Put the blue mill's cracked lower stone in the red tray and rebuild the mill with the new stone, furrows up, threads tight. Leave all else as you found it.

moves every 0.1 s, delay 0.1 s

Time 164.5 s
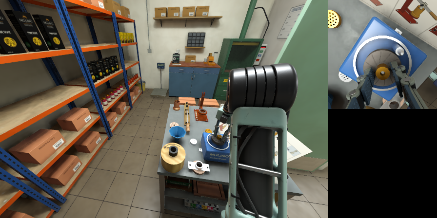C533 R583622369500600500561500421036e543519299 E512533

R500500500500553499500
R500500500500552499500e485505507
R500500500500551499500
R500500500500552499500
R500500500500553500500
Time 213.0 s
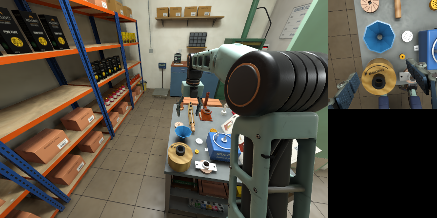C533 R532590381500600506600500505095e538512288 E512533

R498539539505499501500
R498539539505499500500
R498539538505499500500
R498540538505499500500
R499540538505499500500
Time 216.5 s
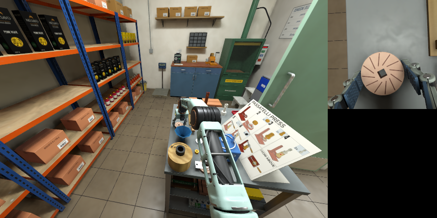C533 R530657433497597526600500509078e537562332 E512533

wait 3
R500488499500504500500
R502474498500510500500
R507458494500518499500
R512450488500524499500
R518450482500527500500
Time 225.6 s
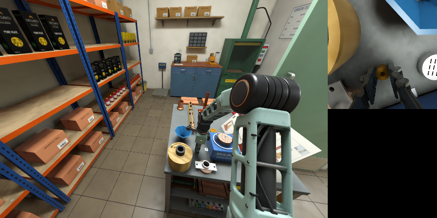C533 R554657367500600500526500596024e552525305 E512533

hold
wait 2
R500489500500497500500e496495495
R500477500500494500500
R500462500500488500500
R501454501500483500500
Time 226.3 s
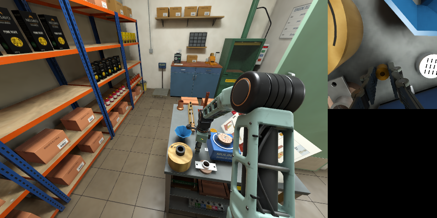C533 R554652367500600500522500598023e551523302 E512533

R503449501500480500500
R505449500499479500500
R509450501499479500500
R513452502500480501500
R520455502500480501500
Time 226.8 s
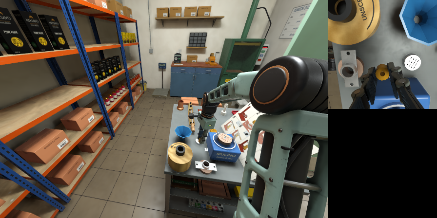C533 R556626367501600500486500599023e552514290 E512533

R528458502500480500500
R536468502499480500500
R543479503499480500500
R548494504500480500500
R549505503501479500500
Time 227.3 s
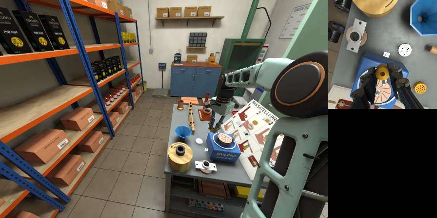C533 R572606368500600500450500587023e557513285 E512533

R544516502500480500500
R535523502500483500500
R521524502501487499500
R510518501501492499500
R502509500
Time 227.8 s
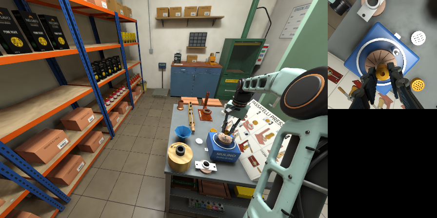C533 R593614370499600500425500566023e568519290 E512533

R500503500500499500500
hold
hold
R500503500
R501507500
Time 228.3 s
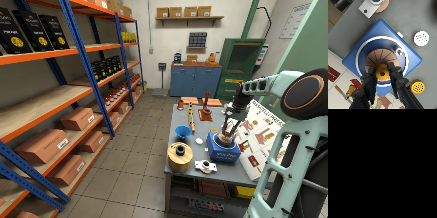C533 R594617370500600500422500563023e569520290 E512533

R501509500
R500508500
R500508500
R500508500
hold
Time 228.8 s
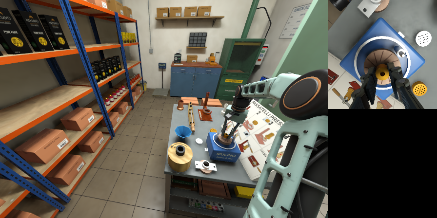C533 R594621370500600500423500563023e570521291 E512533

hold
hold
hold
R500501501501522500500
R500501501500545499500
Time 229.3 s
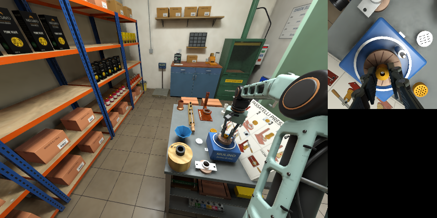C533 R594622370500600500425500566023e570521292 E512533

R500501500500553499500
R500501500500554499500
R500501500500554499500
R500501500500554499500
R500501499499554499500
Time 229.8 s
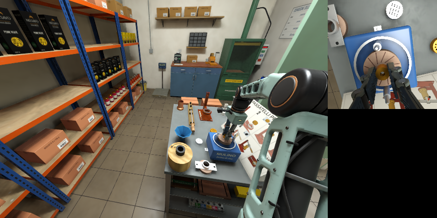C533 R594622370500600500515500599023e565520294 E512533

R500501499499554499500
R500501499499553499500
R500501499499553499500
R500501499499554499500
R500501498499554500500
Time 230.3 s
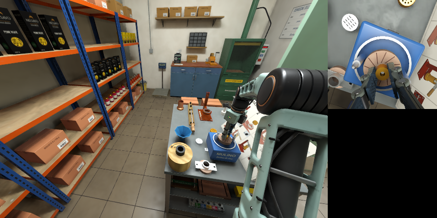C533 R594622370500600501591500541023e559520296 E512533

R500502498499554500500
R500502498499554500500e486503509
R500502498499554500500
R499502498498553500500
R499502498499554500500
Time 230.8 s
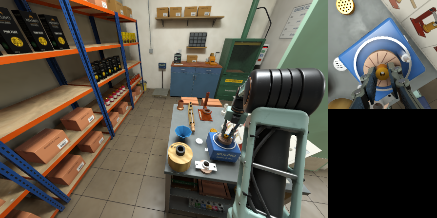C533 R594622370500600501583501444023e553520299 E512533

R499502498499554500500
R499502498499554500500
R499501498499553500500
R499501498499553500500
R499501499499554500500
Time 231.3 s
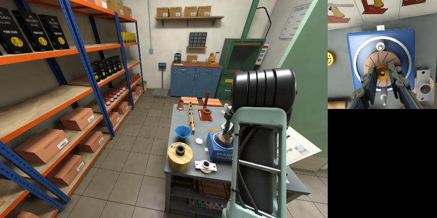C533 R594622370500600501497501400023e547522302 E512533

R499501499499554500500
R499501499499554500500
R500501499499555500500
R500501499499554500500
R500501499499553500500
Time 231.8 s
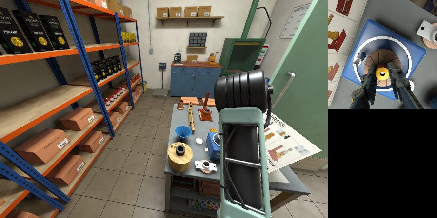C533 R594622370500600501414501450023e541524305 E512533

R500501499499554500500
R500501499500554500500
R501501499500551500500
R501501499499532500500
hold
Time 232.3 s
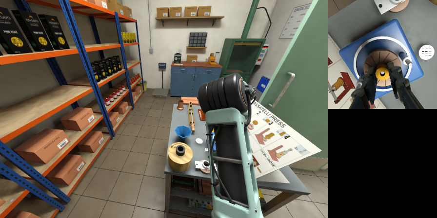C533 R594622370500600501409500541023e535528310 E512533

hold
hold
R501501499499500500512
hold
hold
R501501500500499500500
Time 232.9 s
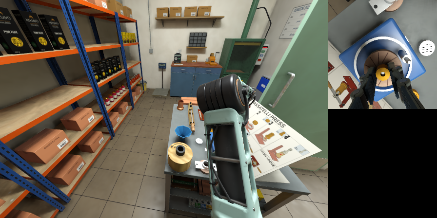C533 R594622370500600500411500545031e534529310 E512533

R500500500500488500500
R500500500500467501500
R500499500500452501500
R500500500500448500500
R499500501500448500500
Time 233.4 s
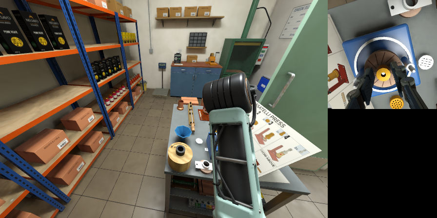C533 R594622370500600500400500504036e537527309 E512533

R500500501500448501500e509495494
R501499500500448501500
R500500500500448501500
R499500500500448501500
R500500500500448501500
